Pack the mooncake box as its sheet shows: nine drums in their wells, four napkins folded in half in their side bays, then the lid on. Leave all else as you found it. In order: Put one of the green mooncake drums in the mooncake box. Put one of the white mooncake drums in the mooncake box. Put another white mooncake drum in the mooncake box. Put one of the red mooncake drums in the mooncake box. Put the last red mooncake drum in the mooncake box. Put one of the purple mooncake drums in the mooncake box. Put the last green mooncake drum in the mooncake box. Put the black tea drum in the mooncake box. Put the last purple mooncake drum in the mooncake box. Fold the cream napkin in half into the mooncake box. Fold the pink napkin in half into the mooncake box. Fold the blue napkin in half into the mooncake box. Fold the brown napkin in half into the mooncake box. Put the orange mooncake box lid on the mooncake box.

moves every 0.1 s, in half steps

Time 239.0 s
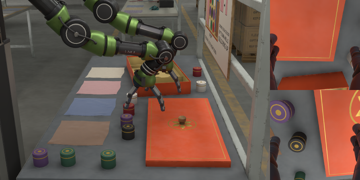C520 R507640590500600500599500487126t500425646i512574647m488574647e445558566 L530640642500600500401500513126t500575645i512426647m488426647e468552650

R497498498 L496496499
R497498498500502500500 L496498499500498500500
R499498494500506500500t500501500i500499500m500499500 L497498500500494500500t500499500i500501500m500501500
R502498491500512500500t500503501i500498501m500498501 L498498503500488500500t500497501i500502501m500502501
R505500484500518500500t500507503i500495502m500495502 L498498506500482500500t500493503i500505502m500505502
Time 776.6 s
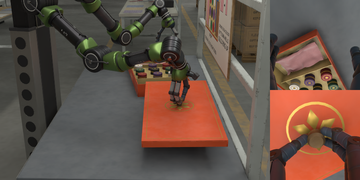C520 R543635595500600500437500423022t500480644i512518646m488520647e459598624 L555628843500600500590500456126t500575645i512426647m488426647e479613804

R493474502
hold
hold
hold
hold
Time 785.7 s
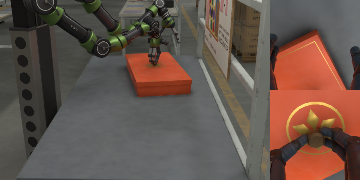C520 R529642766498600499451498413021t500480645i512518646m488520647e452604702 L555628843500600500590500456126t500575645i512426647m488426647e479613804

R497506498
R497504498
R496504499
R496504499
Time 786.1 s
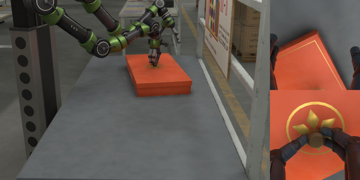C520 R529643766498600499451498413021t500480645i512518646m488520647e452604702 L555628843500600500590500456126t500575645i512426647m488426647e479613804

R497504500
R498504499
hold
hold
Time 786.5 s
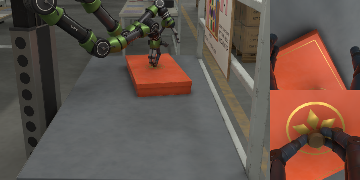C520 R529644766498600499451498413021t500480645i512518646m488520646e452604702 L555628843500600500590500456126t500575645i512426647m488426647e479613804

hold
R497504498
R497506498
hold
hold
R497508498
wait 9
R498496499500500500500
hold
hold
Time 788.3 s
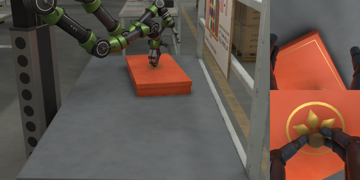C520 R529644766498600499451498413021t500480645i512518646m488520646e452604702 L555628843500600500590500456126t500575645i512426647m488426647e479613804

hold
R497496498
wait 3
R496500499t500516494i500487495m500483493
R496506499t500505499i500496499m500495499
R496510499t500499500i500501500m500501500
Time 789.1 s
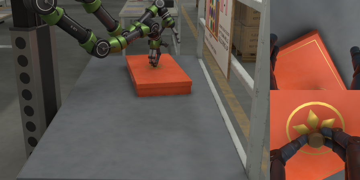C520 R529644766498600499451499413023t500479645i512518646m488521647e452604702 L555628843500600500590500456126t500575645i512426647m488426647e479613804

Rt500498500i500502500m500502500
Rt500497500i500502500m500503500
Ri500502500m500502500
Rt500497500i500505500m500504500
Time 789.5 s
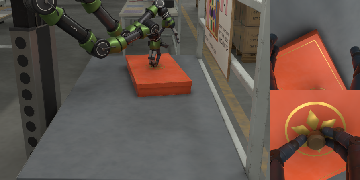C520 R529645766498600499451498413029t500476645i512521646m488523647e451604702 L555628843500600500590500456126t500575645i512426647m488426647e479613804

R498496499t500497500i500506500
Ri500505500
R498496499t500498500
Rt500496500i500503500m500503500
hold
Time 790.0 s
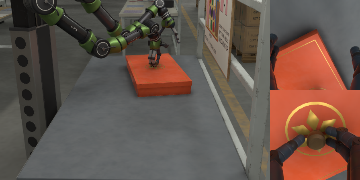C520 R529645766498600499451498413037t500473645i512527646m488526647e452604702 L555628843500600500590500456126t500575645i512426647m488426647e479613804

R497496498
hold
Rt500497500i500503500m500503500
hold
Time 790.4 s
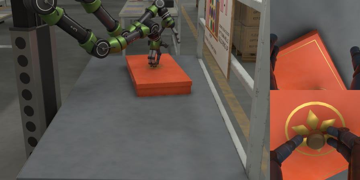C520 R529645766498600499451498413043t500469645i512529646m488530647e451604702 L555628843500600500590500456126t500575645i512426647m488426647e479613804

R497496500
hold
Rt500497500i500503500m500503500
R498492499
R497486498t500495500i500505500m500505500
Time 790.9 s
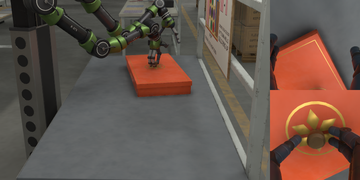C520 R529644766498600499451498413049t500466645i512532646m488533647e452604702 L555628843500600500590500456126t500575645i512426647m488426647e479613804

R497476498
R497468498t500495500i500505500m500505500
R498462499i500505500m500504500
R498460499t500496500i500505500m500505500
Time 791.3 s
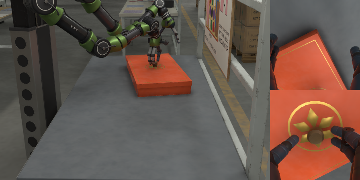C520 R529640766498600499451498413059t500461645i512537646m488537647e452604702 L555628843500600500590500456126t500575645i512426647m488426647e479613804

R497460498t500495500i500505500m500505500
R492462491i500504500m500505500
R484466478498502499500t500495500i500505500m500505500
R476470462t500496500i500505500m500504500
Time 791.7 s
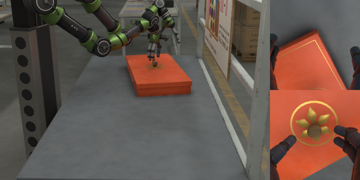C520 R528634765498600499451498413069t500456645i512542646m488543647e452603702 L555628843500600500590500456126t500575645i512426647m488426647e479613804

R466476443500504500500t500494500i500506500m500506500
R460478431500504500500t500496500m500504500
R456482423500506500500t500494500i500506500m500506500
R454484422500506500500
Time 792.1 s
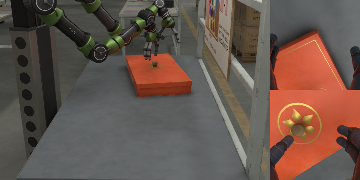C520 R523631755499600499449499414080t500451645i512548646m488548647e448610697 L555628843500600500590500456126t500575645i512426647m488426647e479613804

R453484421500506500500t500494500i500506500m500506500
R453484421500504500500t500496500i500504500
R453484421500504500500t500494500i500506500m500506500
R454484422500506500500t500496500i500504500
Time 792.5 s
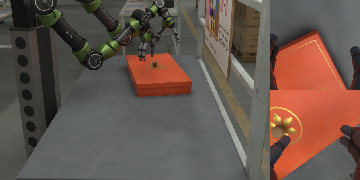C520 R516628742500600500447500415091t500445645i512554646m488554647e443617690 L555628843500600500590500456126t500575645i512426647m488426647e479613804

R456484423t500494500i500506500m500506500
R459486428498506499500
R466488443t500496500i500504500m500504500
R475492458
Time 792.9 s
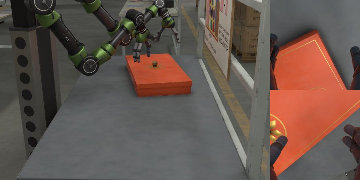C520 R510626731500600500444500417102t500439645i512559647m488559647e438622684 L555628843500600500590500456126t500575645i512426647m488426647e479613804

R484494475
hold
hold
hold
hold
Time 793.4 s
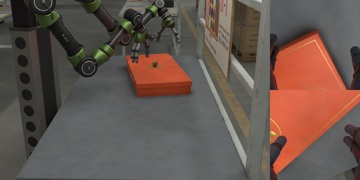C520 R508626728500600499444499417104t500438645i512560647m488560647e437623683 L555628843500600500590500456126t500575645i512426647m488426647e479613804

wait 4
R497498498
R497492498e503492500 L498492499e500494500
R497482498e503482500 L498480499e500482500
R498468499e503468500 L498466499e500468500
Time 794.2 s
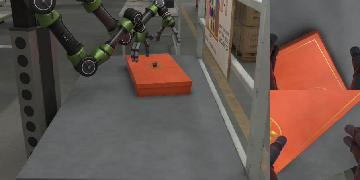C520 R508624728500600499444499417104t500438645i512560647m488560647e437622683 L555627843500600500590500456126t500575645i512426647m488426647e479612804

R498454499e503454500 L497452498e500456500
R498442499e504446501 L497440498e502446501
R497430498e508440503 L496430499e505440504
R497432498e508440503 L497432500e503440502
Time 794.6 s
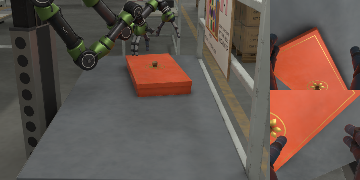C520 R508615728500600499444500417104t500438645i512560647m488560647e437614683 L555618843500600500590500456126t500575645i512426647m488426647e479604804

R497438498e504442501 L497436500e503442502
R497442500e502444501 L498440499e502444501
R497446500e502444501 L498444499e500446500
R497444500e502444501 L497444498e500444500
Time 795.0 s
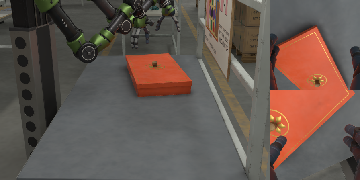C520 R508605728500600499444499417104t500438645i512560647m488560647e438605683 L555608843500600500590500456126t500575645i512426647m488426647e479595804

R497444498e502444501 L497442498e500444500
R497444498e500444500 L497444498e500444500
R497444498e502444501 L498442499e500444500
R497446498e500444500 L498444499e500444500
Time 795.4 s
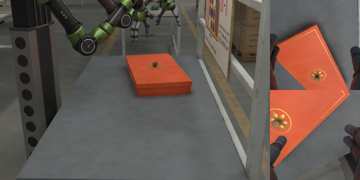C520 R508597728500600499444499417104t500438645i512560647m488560647e438596683 L555599843500600500590500456126t500575645i512426647m488426647e479586804

R498446499e500444500 L498444499e500444500
R498442499e502442501 L496442499e500444500
R498444499e502442501 L496442499e500444500
R496442499e502442501 L496442499e500444500
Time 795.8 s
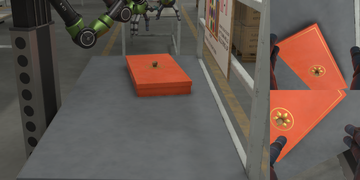C520 R508588728500600499444499417104t500438645i512560647m488560647e438587683 L555591843500600500590500456126t500575645i512426647m488426647e479577804

R496444499e500444500 L497442498e500444500
R496444499e502444501 L498442499e500444500
R497446498e500444500 L498444499e500444500
R497452498e497446498 L498452499e498446499
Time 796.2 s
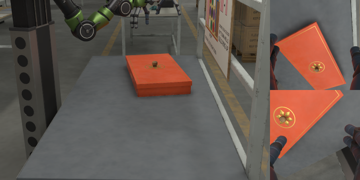C520 R508579728500600499444499417104t500438645i512560647m488560647e437578683 L555582843500600500590500456126t500575645i512426647m488426647e479568804

R497464498e497456498 L497464498e497456498
R497478498e498472499 L497478498
hold
hold
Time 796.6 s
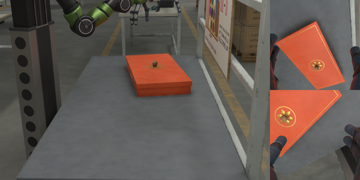C520 R508576728500600499444499417104t500438645i512560647m488560647e437573683 L555579843500600500590500456126t500575645i512426647m488426647e479563804

hold
hold
L496496499
hold
hold
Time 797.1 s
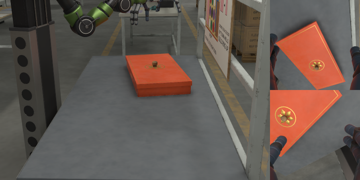C520 R508576728500600499444499417104t500438645i512560647m488560647e437573683 L555579843500600500590500456126t500575645i512426647m488426647e479563804

hold
R497498500
hold
hold
hold
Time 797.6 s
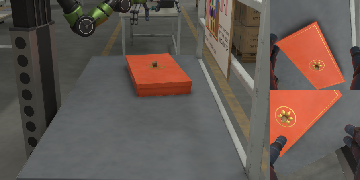C520 R508576728500600499444499417104t500438645i512560647m488560647e437573683 L555579843500600500590500456126t500575645i512426647m488426647e479563804

hold
R497498498
hold
hold
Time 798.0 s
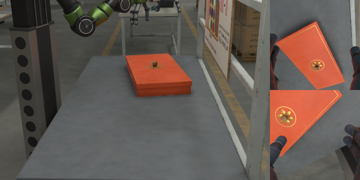C520 R508576728500600499444499417104t500438645i512560647m488560647e437573683 L555578843500600500590500456126t500575645i512426647m488426647e479563804

done
